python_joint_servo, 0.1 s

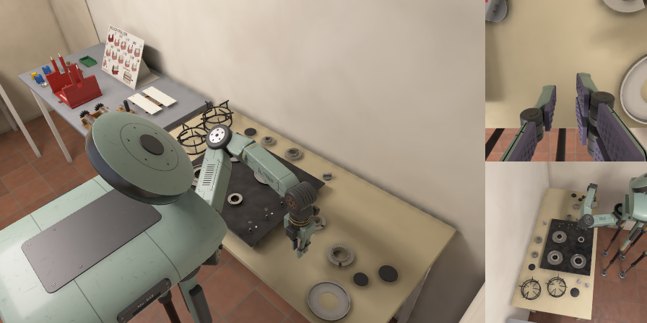R joints -41 109 71 136 63 89 -98, 482 -163 925, 0 1 -100, 0 -100 -1, 20. Torso joints 616. Base. Camera -92 -636 1972, 47 58 -66, 73 -68 -8
arm.servo_j([-0.716, 1.907, 1.240, 2.379, 1.106, 1.556, -1.714])
arm.gripper.move(0.020)
torso.move(0.616)
base.move(0.000, 0.000, 0.000)

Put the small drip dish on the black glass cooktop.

arm.servo_j([-0.525, 1.900, 1.282, 2.338, 1.139, 1.544, -1.856])
